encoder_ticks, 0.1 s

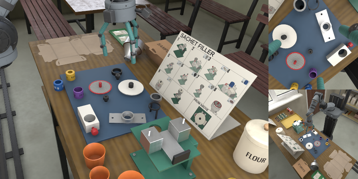R joints 19 -31 32 95 -25 58 -172, 617 1 265, 9 -10 -99, -10 -99 10, 128. Torso joints 927. Base. Camera 206 -679 710, 45 66 -60, 85 -52 7
2260,1698,2416,3123,1767,2710,90,128,927,0,0,2048

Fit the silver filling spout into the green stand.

2258,1702,2415,3116,1765,2721,90,88,927,0,0,2048
